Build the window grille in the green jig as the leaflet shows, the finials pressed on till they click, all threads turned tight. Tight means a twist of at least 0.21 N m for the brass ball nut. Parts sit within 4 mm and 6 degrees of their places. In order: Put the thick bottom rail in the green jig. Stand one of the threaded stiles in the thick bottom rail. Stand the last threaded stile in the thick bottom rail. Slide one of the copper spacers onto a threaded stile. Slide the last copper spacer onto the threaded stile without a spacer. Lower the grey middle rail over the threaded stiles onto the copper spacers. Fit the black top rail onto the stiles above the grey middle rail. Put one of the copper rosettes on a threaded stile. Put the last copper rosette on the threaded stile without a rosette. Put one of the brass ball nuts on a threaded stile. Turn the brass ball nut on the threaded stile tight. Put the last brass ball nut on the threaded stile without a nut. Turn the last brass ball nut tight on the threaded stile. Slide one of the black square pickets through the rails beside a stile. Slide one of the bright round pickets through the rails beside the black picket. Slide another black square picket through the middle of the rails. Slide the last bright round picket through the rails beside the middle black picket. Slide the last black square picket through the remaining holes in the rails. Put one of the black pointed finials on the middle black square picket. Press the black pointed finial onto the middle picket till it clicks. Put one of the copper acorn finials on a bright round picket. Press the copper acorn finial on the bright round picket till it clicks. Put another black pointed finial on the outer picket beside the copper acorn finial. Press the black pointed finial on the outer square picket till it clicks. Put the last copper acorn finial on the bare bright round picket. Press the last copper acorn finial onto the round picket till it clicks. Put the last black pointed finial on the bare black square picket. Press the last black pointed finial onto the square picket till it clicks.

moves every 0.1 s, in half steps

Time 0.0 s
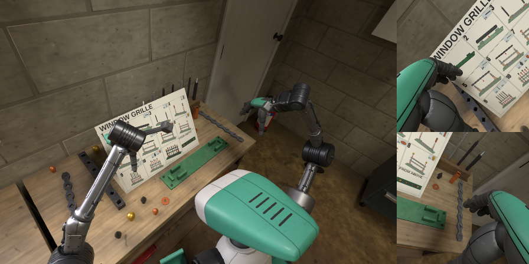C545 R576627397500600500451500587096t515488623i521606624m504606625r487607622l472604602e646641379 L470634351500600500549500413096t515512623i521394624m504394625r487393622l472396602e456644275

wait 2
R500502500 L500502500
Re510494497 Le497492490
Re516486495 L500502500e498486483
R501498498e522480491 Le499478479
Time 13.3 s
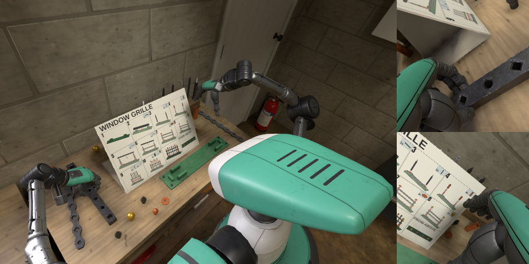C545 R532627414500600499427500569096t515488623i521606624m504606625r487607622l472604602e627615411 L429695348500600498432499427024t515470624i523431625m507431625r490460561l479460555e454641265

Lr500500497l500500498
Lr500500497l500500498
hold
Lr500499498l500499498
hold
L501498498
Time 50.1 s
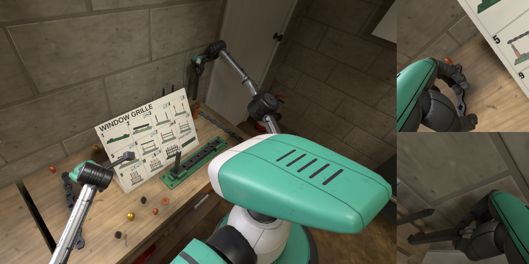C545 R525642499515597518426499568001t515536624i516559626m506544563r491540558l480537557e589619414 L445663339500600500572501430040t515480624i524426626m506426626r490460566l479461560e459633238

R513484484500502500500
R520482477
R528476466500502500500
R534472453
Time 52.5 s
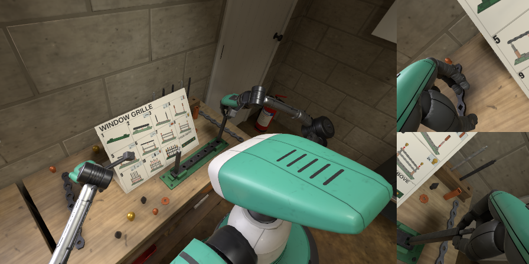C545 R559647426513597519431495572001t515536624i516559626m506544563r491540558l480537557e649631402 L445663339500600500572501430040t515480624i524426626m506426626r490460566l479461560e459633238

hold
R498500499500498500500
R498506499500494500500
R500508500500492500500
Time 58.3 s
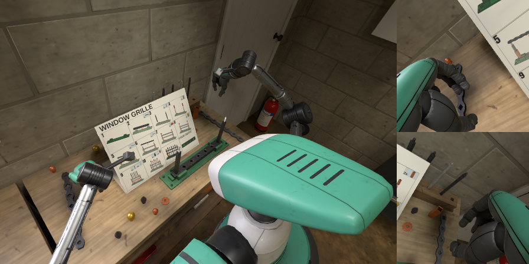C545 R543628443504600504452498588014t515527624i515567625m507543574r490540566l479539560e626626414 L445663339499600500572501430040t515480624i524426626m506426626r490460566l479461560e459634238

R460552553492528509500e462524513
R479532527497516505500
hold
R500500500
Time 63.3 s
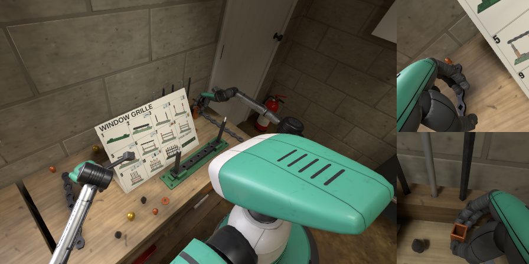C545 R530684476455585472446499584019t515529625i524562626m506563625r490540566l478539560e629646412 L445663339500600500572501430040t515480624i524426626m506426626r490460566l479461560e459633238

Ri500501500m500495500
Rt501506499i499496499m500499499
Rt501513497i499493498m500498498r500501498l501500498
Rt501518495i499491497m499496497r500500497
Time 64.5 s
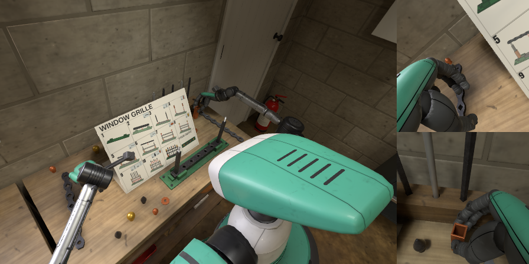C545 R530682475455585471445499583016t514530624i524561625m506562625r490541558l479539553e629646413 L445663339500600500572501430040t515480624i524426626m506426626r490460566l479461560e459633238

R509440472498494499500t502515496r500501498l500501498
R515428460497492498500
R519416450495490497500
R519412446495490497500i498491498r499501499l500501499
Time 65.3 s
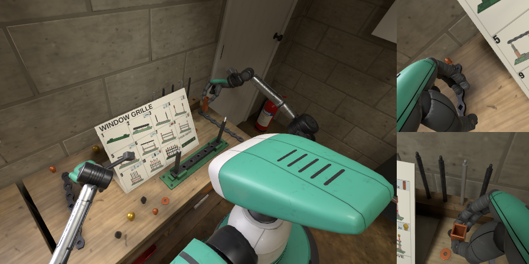C545 R538648454462584463435504576016t514530624i524561626m506562625r490542556l478541551e638637409 L445663339500600500572501430040t515480624i524426626m506426626r490460566l479461560e459633238

R537416438498492499500
R544426433499494502500
R551436428499494502500
R557448425499494502500
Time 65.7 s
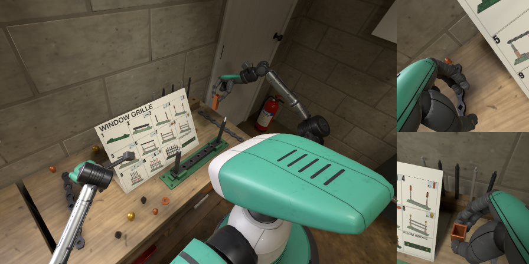C545 R548634440463584461432504573016t514530624i524561626m506562625r490542556l478541551e646633404 L445663339500600500572501430040t515480624i524426626m506426626r490460566l479461560e459633238

R558464428
R552480436501498503500e555486450
R539492452
R528502468499498502500
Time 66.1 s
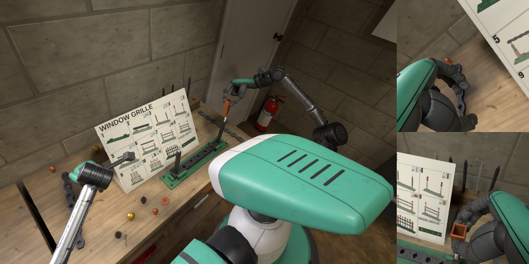C545 R558630428462584461431502572016t514530624i524561626m506562625r490542556l478541551e658630394 L445663338500600500572501430040t515480624i524426626m506426626r490460566l479461560e459634238

R514504486
Rt504515496i499491497r500501500l500501500
hold
R500498500
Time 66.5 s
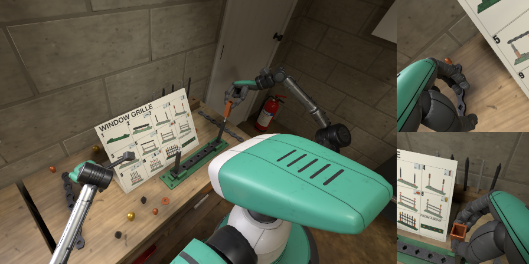C545 R559631427462584461430503572016t515530624i524561626m506562625r490543556l478542551e660629391 L445663339500600500572501430040t515480624i524426626m506426626r490460566l479461560e459634238

hold
R502504501500504500500
R503508502497508501500
R503510499
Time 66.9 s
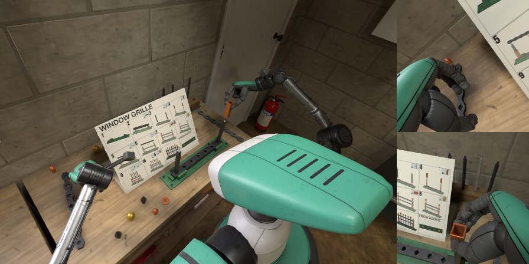C545 R559632428461583461433503574016t515530625i524561626m506562625r490543556l478542551e661629391 L445663339500600500572501430040t515480624i524426626m506426626r490460566l479461560e459634238

R501508498
R500508500
R500508500
R500510500
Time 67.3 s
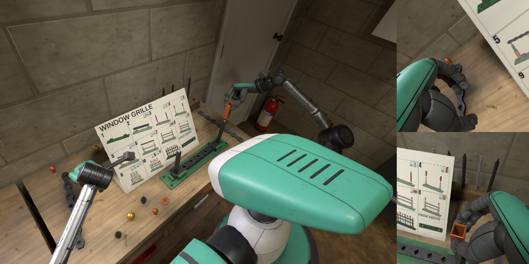C545 R559634427461583461433503574016t515530625i524561626m506562625r490543556l478542551e662629389 L445663339500600500572501430040t515480624i524426626m506426626r490460566l479461560e459634238

R501510498
R501510498
R500510500
R500510500
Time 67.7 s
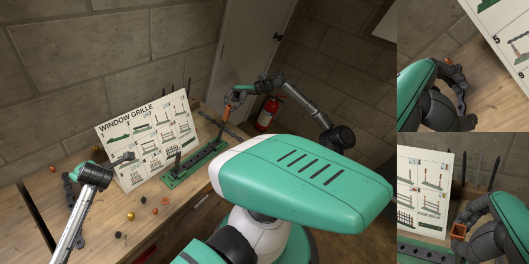C545 R559637427461583461433503574016t515530625i524561626m506562625r490543556l478542551e662629388 L445663339500600500572501430040t515480624i524426626m506426626r490460566l479461560e459634238

R500510500
R501510498
R501510498
R500508500
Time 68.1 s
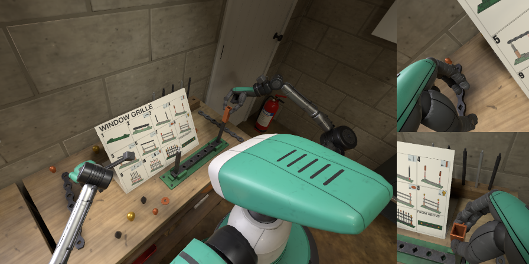C545 R559639427461583461433503574016t515530625i524561626m506562625r490543556l478542551e663629387 L445663339500600500572501430040t515480624i524426626m506426626r490460566l479461560e459634238

R500508500
R500510500
R501510498
Rt502515496i498490496m500495498
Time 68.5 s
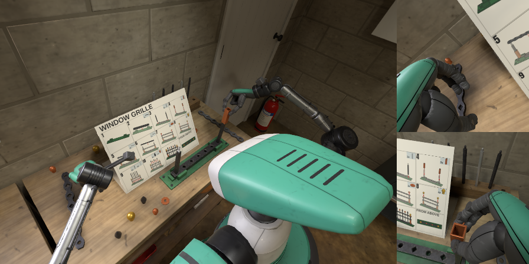C545 R559641427461583461433504574016t515530625i524561626m506562625r490543556l478542551e664629387 L445663339500600500572501430040t515480624i524426626m506426626r490460566l479461560e459634238

hold
R500498500
hold
hold
R500502500
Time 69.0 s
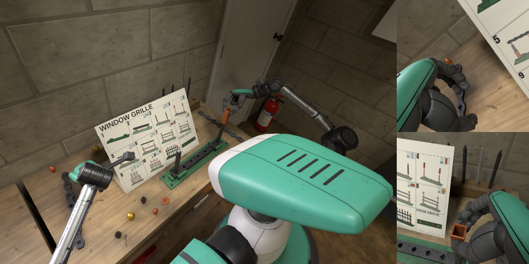C545 R559641427461583461433503574016t514530625i524560625m507562625r490543556l478542551e664629387 L445663339500600500572501430040t515480624i524426626m506426626r490460566l479461560e459634238

R500520500
R500544500
R501564498500502500500
R501574498502502501500
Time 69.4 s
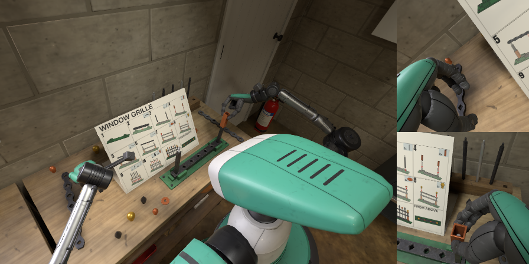C545 R559649427461583461433503574016t514530625i524560625m507562625r490543556l478542551e665628384 L445663339500600500572501430040t515480624i524426626m506426626r490460566l479461560e459634238

R499578497
R498578499
R500576500
R500572500
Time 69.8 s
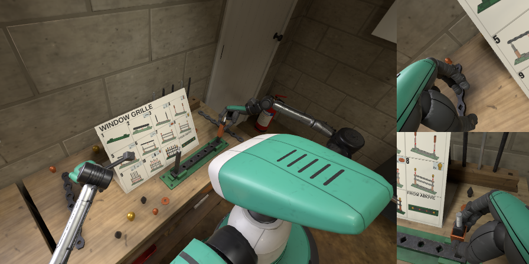C545 R559666427460583462434503575016t514530625i524560625m507562625r490543556l478542551e666627382 L445663339500600500572501430040t515480624i524426626m506426626r490460566l479461560e459634238

R500558500
R500540500t504515495
R501520498
hold
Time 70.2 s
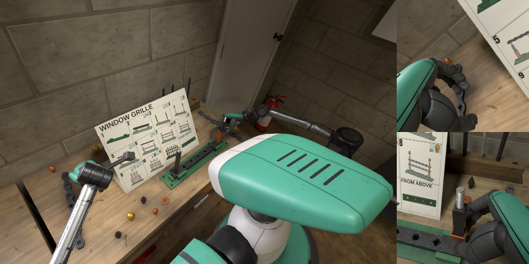C545 R559675427460583462434503575016t515530624i524560625m507562625r490543556l478542551e666627383 L445663339500600500572501430040t515480624i524426626m506426626r490460566l479461560e459634238

hold
hold
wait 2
R497496501
hold
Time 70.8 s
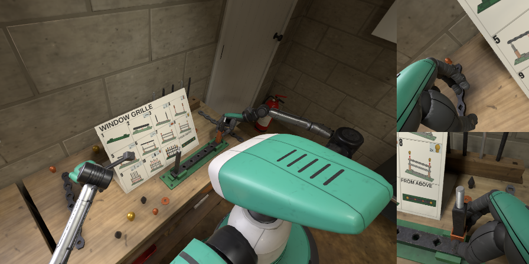C545 R559675427460583462434502575016t515530624i524560625m507562625r490543556l478542551e666627383 L445663339500600500572501430040t515480624i524426626m506426626r490460566l479461560e459634238

hold
hold
Rt502508498i499495498m500498499 L490500508506500494500
Rt499500500i500499500m500499500 L481500518511500488500
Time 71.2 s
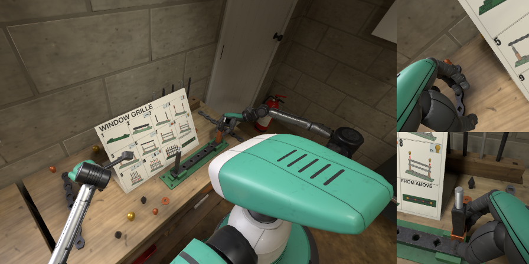C545 R559675427460583462434503575017t515529624i524561625m507562625r490543556l478542551e666627383 L444663340502600503572501430040t515480624i524426626m506426626r490460566l479461560e459634238

R500496500t500499500i500501500m500501500 L464504536518502481500
R500492500t500499500i500502500m500502500 L452506554521502476500
R500480500t501499500i500502500m500503500e505508496 L443508568523500472500
R500464500t501498500i500503500m500503500 L443510575524500471500
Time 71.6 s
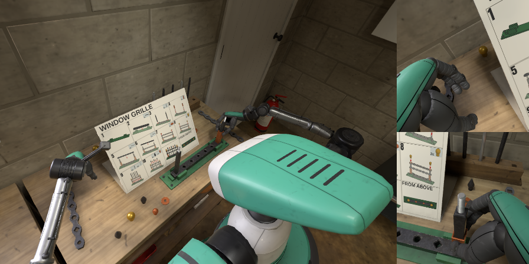C545 R558673427460583462434502575021t514527624i524562626m507564625r490543556l478542551e666627383 L436664350518597515571498429040t515480624i524426626m506426626r490460566l479461560e457636243

R499452494503504495500t501494500i500508500m500506500r500498503l501498502 L447512575527500470500e487514552
R495442489508506488500t500495500r500497504l500499503 L453512574527500470500
R486426486512510482500t500498500r500498506l501498505 L458512570528500473500
R474412488514512478500r500500504 L465514570528500473500
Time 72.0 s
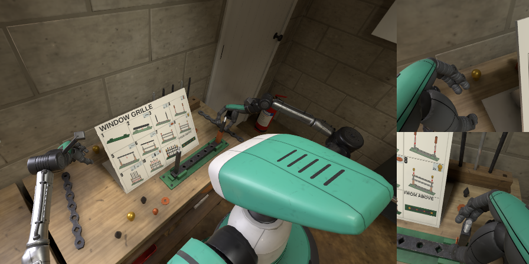C545 R557659425466589470438503579032t515523624i524570626m507570625r490540561l478540555e666627383 L426666368540585534569496428040t515480624i524426626m506426626r490460566l479461560e455640255

R462418496517512475500r500500503 L474518572528498473500
R452432507518514473500r500500502l500500502 L484518571528498473500
R445456521519516475500r500500502 L493520572528498473500
R444478533519516475500r500500502l500500502 L501522570528498473500
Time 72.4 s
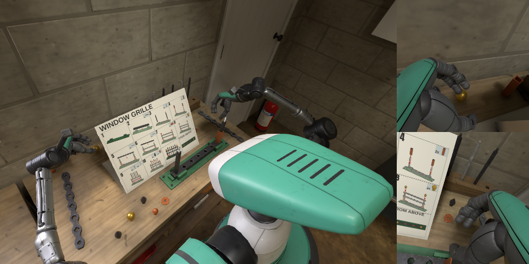C545 R547647428481597485447503585032t515523624i524570626m507570625r490540564l478540558e651631400 L423669384555567549569496428040t515480624i524426626m506426626r490460566l479461560e455647268

R449510540519514475500r500500502 L512524573529498474500
R457536543520514477500 L522526572529498474500
R472560534515510481500l501500501 L533530573529500474500e523544556
R486570522511508488500 L542530574528500476500
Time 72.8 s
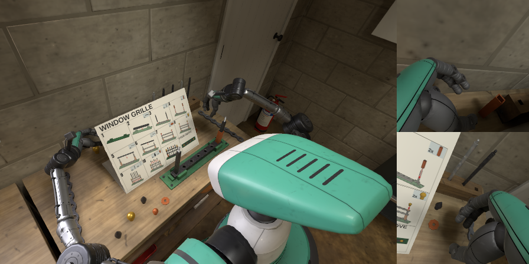C545 R540655437495600497455500590032t515523624i524570626m507570625r490540566l479539559e634638411 L429674400566544561568498427040t515480624i524426626m506426626r490460566l479461560e459656280

R496562509 L549526571526500476500
R501544503502500497500 L550522565522498478500
R502524501 L542518549517498485500
L531512533512500489500
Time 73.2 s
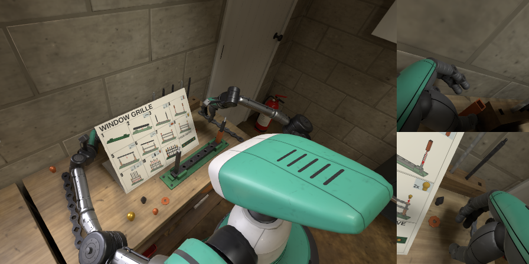C545 R540663438497600499456500590032t515523624i524570626m507570625r490540566l479539559e634640411 L438678412571526566568500427040t515480624i524426626m506426626r490460566l479461560e466665291

L516506516
hold
L500498500
hold
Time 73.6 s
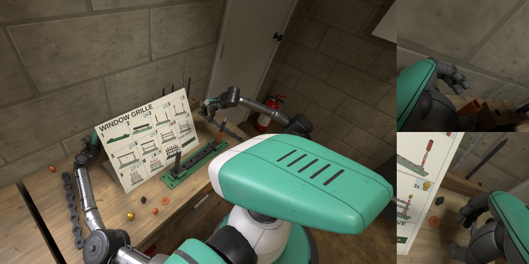C545 R540663438497600499456500590032t515523624i524570626m507570625r490540566l479539559e635640411 L439678413571523566568500427040t515480624i524426626m506426626r490460566l479461560e467666293

L502500501
L509506508
L516512516502498501500
L521516519
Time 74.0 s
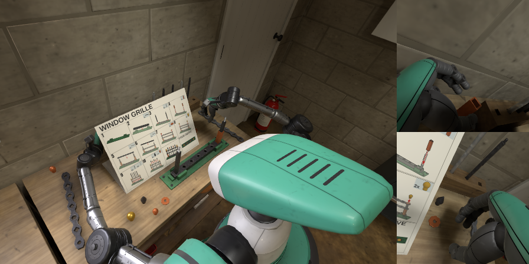C545 R540663438497600499456500590032t515523624i524570626m507570625r490540566l479539559e635640411 L442680416571523567568501427040t515480624i524426626m506426626r490460566l479461560e468667294

L523514520
L521512519
L516512516499498502500
L511508509
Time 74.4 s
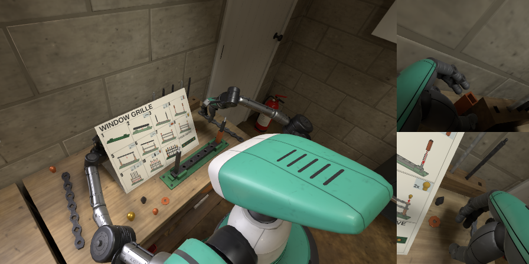C545 R540663438497600499456500590032t515523624i524570626m507570625r490540566l479539559e635640411 L445683420570524567569501428040t515480624i524426626m506426626r490460566l479461560e470669297

hold
hold
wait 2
Lt500497500i500504500m500504500
Lt500495500i500506500m500506500
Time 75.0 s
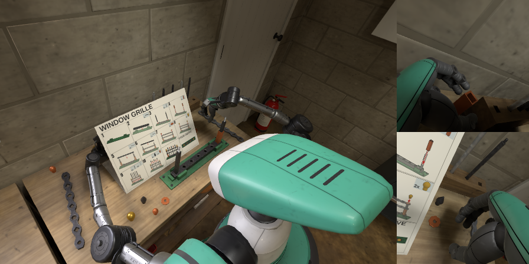C545 R540663438497600499456500590032t515523624i524570626m507570625r490540566l479539559e635640411 L446683420570524567569501428036t515479624i524428626m506428626r490460566l479461560e471669297

Lt500495500i500506500m500506500
Lt500495500i500506500m500506500
Lt500496500i500506500m500506500
Lt500496500i500506500m500506500
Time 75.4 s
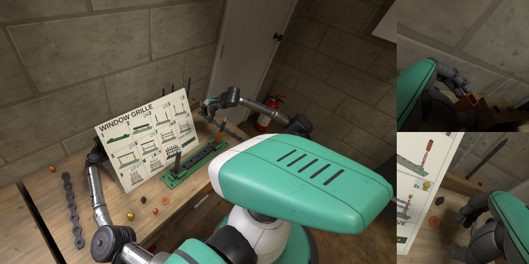C545 R540663438497600499456500590032t515523624i524570626m507570625r490540566l479539559e635640411 L446683420570524567569501428024t515474625i524435626m506435626r490460566l479461560e470669297

Lt500495500m500506500
Lt500500499i500501499m500507499
Lt500496499i499504499m500503498
Lt501490497i499506498m500504497r500500498l500499498
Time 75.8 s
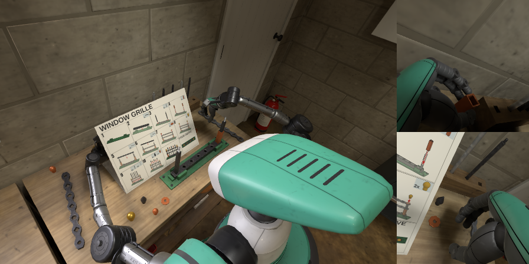C545 R540663438497600499456500590032t515523624i524570626m507570625r490540566l479539559e635640411 L446683420570524567569501428020t515474624i524438625m507439626r490460566l479461560e470669297

Lt502484496i499508498m499505497r500500497l501500497
Lt502484496m499506498l501500497
Lt501486497r500500497l501500497
Li499508497m500507497r500500497
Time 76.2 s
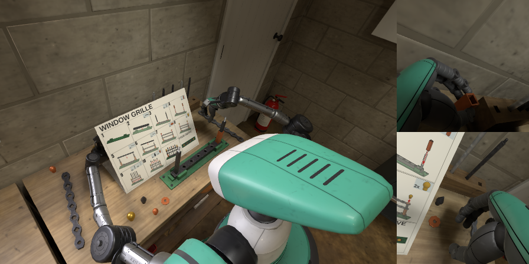C545 R540663438497600499456500590032t515523624i524570626m507570625r490540566l479539559e635640411 L446683420570524567569501428017t515471624i524438626m506439626r490460562l479461556e470669297

Ll500500498
Lr500500497l500500498
hold
L498496499r500499497l500499498
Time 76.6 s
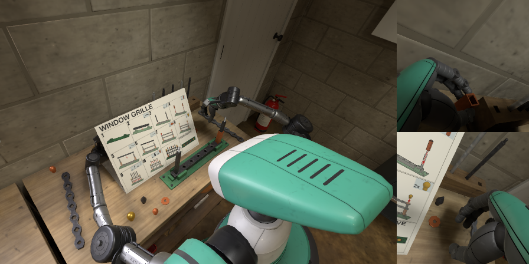C545 R540663438497600499456500590032t515523624i524570626m507570625r490540566l479539559e635640411 L446683420570524567569501428017t515471624i524439625m507439625r491460559l479461554e470669297

L493488493
L484478484
R501498498 L471474471500502500500t503487496r499499498l500499499
L462472460500504500500
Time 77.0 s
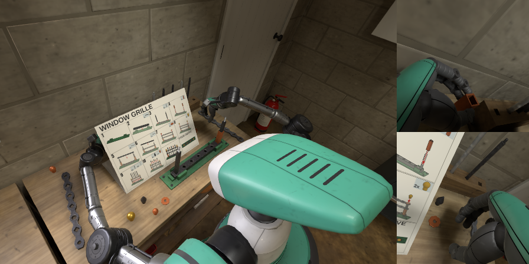C545 R540663438497600499456500590032t515523624i524570626m507570625r490540566l479539559e635640411 L441679415570524567569501427017t515471624i524439625m507439625r490458557l479459552e469667294

L452468446500504500500e476480472
L447462436500506500500r500498499l500499499e472476462
Re503492499 L445456427500506500500
L450454423500506500500
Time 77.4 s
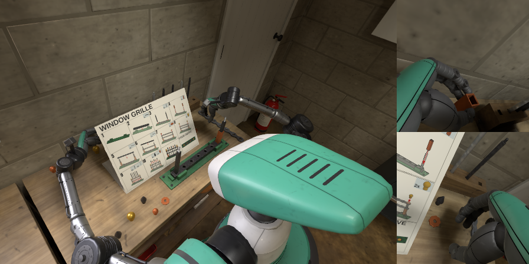C545 R540663438497600499456500590032t515523624i524570626m507570625r490540566l479539559e635639411 L431672402573525564566501425017t515471624i524439625m507439625r490457556l478458551e463663287

L458448419500506500500
L465450416498506499500
L475448416498506499500
L486444416500506500500
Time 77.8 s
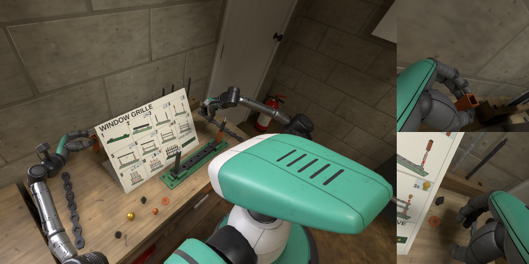C545 R540663438497600499456500590032t515523624i524570626m507570625r490540566l479539559e635639411 L424661384575525561563500422017t515471624i524439625m507439625r490457556l478458551e459660275

L501442416500506500500
L514440418500508500500e492480422
L531440425500508500500e497478418
L547442430500508500500e502480417
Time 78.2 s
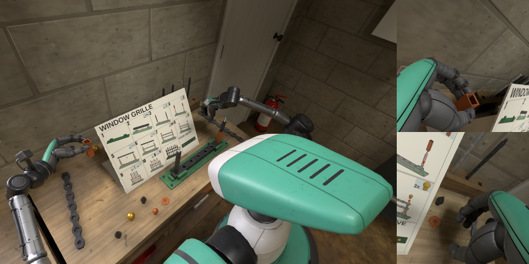C545 R540663438497600499456500590032t515523624i524570626m507570625r490540566l479539559e635639411 L429649368578526558560499420017t515471624i524439625m507439625r490457556l478458551e457656258

L562446440498506499500e507480421
L574450451498506499500e511478426
L584452465500506500500e513478434
L590458473500506500500e513478444
